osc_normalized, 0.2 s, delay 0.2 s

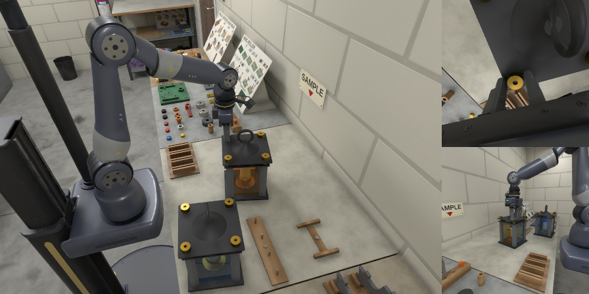R 445 103 1051, 0 0 -100, -25 -97 0, 31. Base. Camera 257 -685 1652, 16 76 -63, 97 -24 -5

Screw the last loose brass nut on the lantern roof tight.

[0.001, 0.000, -0.003, 0.001, 0.000, 0.654, 0.44, 0.000, 0.000, 0.000]
